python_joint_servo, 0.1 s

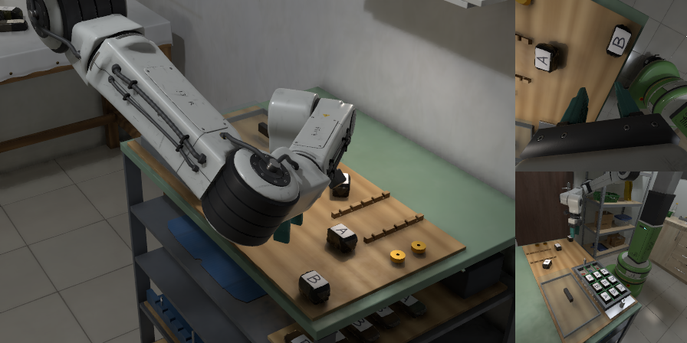R joints 79 67 -110 118 -120 85 98, 640 -71 104, 0 0 -100, -80 -60 0, 49. Torso joints 493. Base. Camera 73 -993 871, 41 75 -52, 88 -47 1
arm.servo_j([1.377, 1.168, -1.917, 2.060, -2.088, 1.475, 1.703])
arm.gripper.move(0.049)
torso.move(0.493)
base.move(0.000, 0.000, 0.000)

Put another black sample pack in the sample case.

arm.servo_j([1.439, 1.160, -1.904, 2.035, -2.086, 1.477, 1.781])
